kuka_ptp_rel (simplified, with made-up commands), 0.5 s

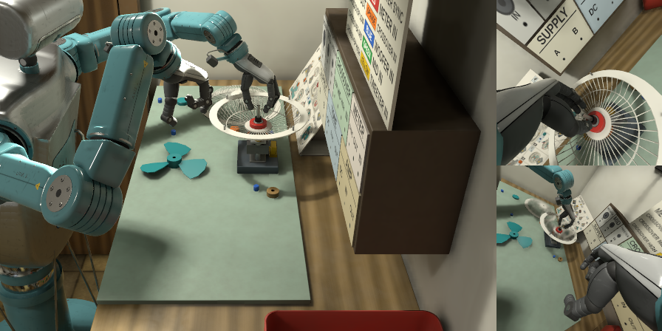R joints 114 44 -49 107 98 -98 23, 468 -164 1145, 0 0 -100, 71 71 0, 40, tips 15 9 115, 15 84 117, 6 44 74. L joints 107 47 -79 100 69 -77 45, 612 206 980, 0 0 -100, -99 17 0, 25, tips 15 -27 125, 24 -67 126, 6 -67 126. Torso joints 191. Base. Camera 573 -1144 1671, 1 84 -54, 100 -1 1

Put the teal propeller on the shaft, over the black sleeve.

R: PTP_REL {A1 0.19, A2 -0.09, A3 0.03, A4 -0.11, A5 0.05, A6 -0.11, A7 0.03}
R: GRIP(39.3)
L: PTP_REL {A1 2.34, A2 5.63, A3 3.77, A4 5.94, A5 12.11, A6 1.32, A7 -15.49}
L: GRIP(50.0)
L: SET_thumb({thumb_x -0.1, thumb_y 13.1, thumb_z 0.0})
L: SET_index({index_x 0.0, index_y -11.6, index_z 0.0})
L: SET_middle({middle_x 0.0, middle_y -11.6, middle_z 0.0})
SET_torso({t1 -0.9})
